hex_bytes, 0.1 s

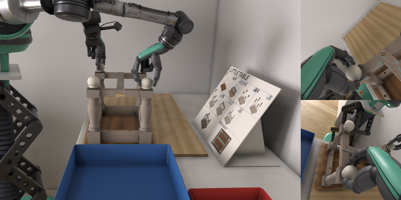R -2 208 949, 1 100 -1, -95 1 30, 33, tips 15 23 124, 24 70 125, 6 73 125, -10 40 66, -21 39 59. L -207 208 1227, 0 100 -1, -1 -1 -100, 35, tips 15 -20 124, 24 -71 125, 6 -69 125, -10 -40 66, -21 -39 60. Base. Camera 459, 1 27 96, 100 -4 0

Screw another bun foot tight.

7FE80D7FA7FD7EEA0FD287FF7C981480081680980181580A80080080080C8007EE8057F67FA7F6813A15CD08017F07F17FC8167FC8008107FF80080080080C8007FE800800800
